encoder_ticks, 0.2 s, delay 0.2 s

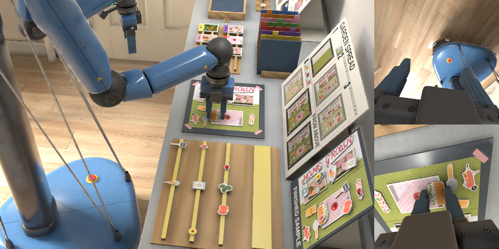R joints -11 12 90 0 -102 121, 500 -136 19, 0 0 -100, -94 35 0, 31. L joints 19 -19 125 0 -107 -19, 301 290 38, 0 0 -100, 0 -100 0, 94. Torso joints 651. Base. Camera 168 -1175 953, 17 72 -67, 97 -23 0
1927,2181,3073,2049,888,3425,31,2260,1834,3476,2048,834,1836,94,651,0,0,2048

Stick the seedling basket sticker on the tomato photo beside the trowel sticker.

1928,2181,3073,2050,890,3422,46,2260,1834,3476,2048,834,1836,94,651,0,0,2048
